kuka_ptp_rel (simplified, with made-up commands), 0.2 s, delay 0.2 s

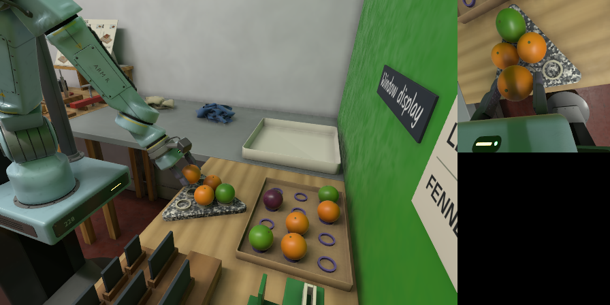R joints 29 26 46 138 -130 27 -54, 496 65 75, 57 6 -82, -5 -99 -11, 51. Torso joints 474. Base. Camera 773 -408 426, -29 85 -45, 94 33 2

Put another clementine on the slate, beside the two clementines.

PTP_REL {A1 0.02, A2 3.36, A3 0.40, A4 0.69, A5 -4.92, A6 4.07, A7 1.72}
GRIP(50.3)
